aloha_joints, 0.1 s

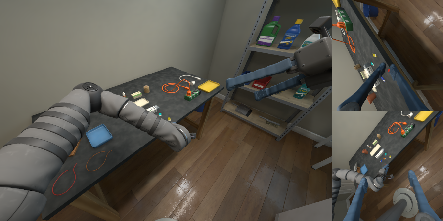R joints 83 67 -35 130 -108 106 24, 420 -213 1255, 47 49 -73, 27 -87 -41, 124. L joints 92 10 -117 111 75 -107 48, 552 15 897, 71 15 -68, -70 21 -68, 13. Camera 104 5 1435, 76 5 -65, 6 -100 0
[1.612, 0.168, -2.046, 1.930, 1.301, -1.867, 0.844, 0.10, 1.452, 1.166, -0.618, 2.261, -1.889, 1.854, 0.423, 1.00]

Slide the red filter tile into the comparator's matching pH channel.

[1.562, 0.096, -2.126, 1.926, 1.230, -2.051, 1.150, 0.10, 1.452, 1.166, -0.618, 2.261, -1.888, 1.853, 0.423, 1.00]
